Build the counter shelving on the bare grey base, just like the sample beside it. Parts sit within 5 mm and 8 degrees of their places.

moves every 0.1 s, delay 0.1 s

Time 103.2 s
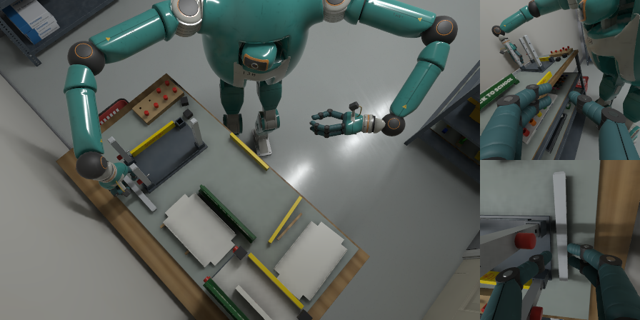C570 R414750320510599508430513430023t500479645i512519646m488520647e398681389 L568736369405528516526537589025t500522645i512479647m488479646e652687421

hold
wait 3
R498490500i500501500e500493502
R497478500e500488503
R494464501
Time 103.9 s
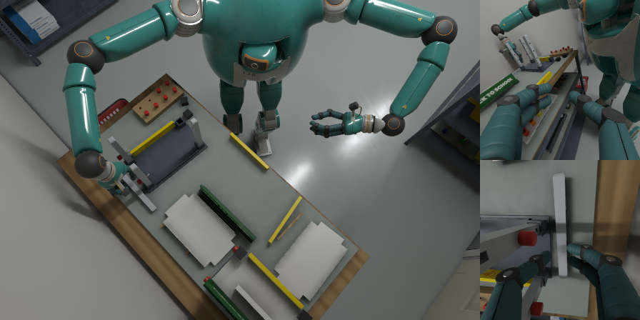C570 R413745320510599508430513430023t500479645i512519646m488520647e398678389 L568736369405528516526537589025t500522645i512479647m488479646e652687420

R490455502
R487448503
R485447504
R485446504
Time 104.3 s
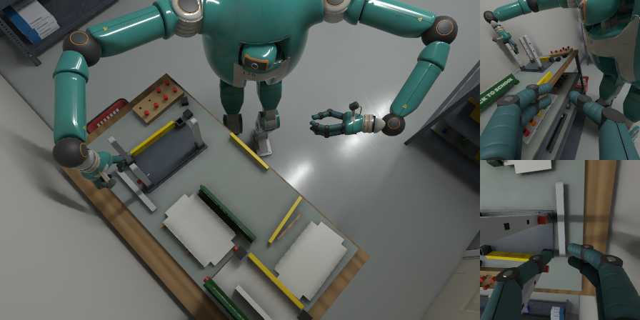C570 R408724322510599508430512430024t500479645i512520646m488520647e398672392 L568736369405528516526537589025t500522645i512480647m488479646e652687421

R486446504
R489446503
R495450502
R512474497
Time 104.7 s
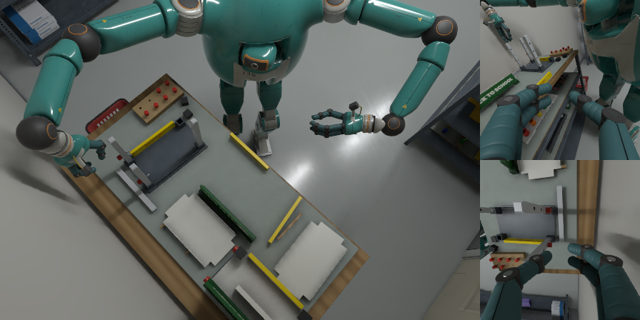C570 R403701323510599508430513430024t500479645i512520646m488520647e401666390 L568736369405528516526537589025t500522645i512479647m488479646e652687421

R528498492
R527501492
R518492495e508493495
R508491498
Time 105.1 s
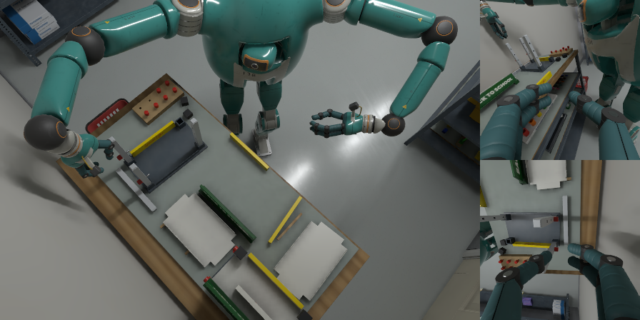C570 R413698321509599508430513430024t500479645i512520646m488520647e404665387 L568736369405528516526537589025t500522645i512479647m488479646e652687421

hold
hold
hold
R500500500
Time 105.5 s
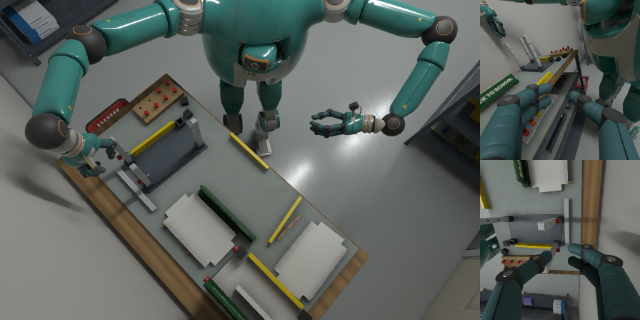C570 R413698320510599508430513430024t500479645i512520646m488520647e405664386 L568736369405528516526537589025t500522645i512479647m488479646e652687421

hold
B500500495
B500500483
B500500465
B500499450
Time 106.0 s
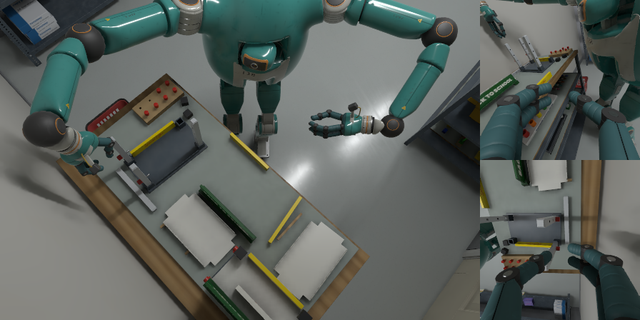C570 R409698324510599508428513432024t500479645i512520646m488520647e402664392 L565736368406528519529537588025t500522645i512480647m488479646e650687414

B500499440
B499499437
B499500440
B500500450
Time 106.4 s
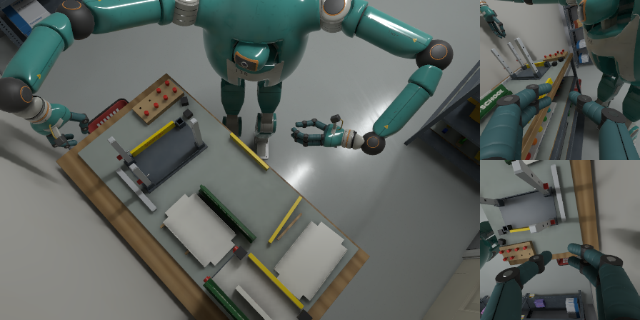C570 R387698346511599506417513446024t500479645i512520646m488520647e391664415 L548736361411528536545537581025t500522645i512479647m488479646e639687390

B500500464
B500500482
hold
hold
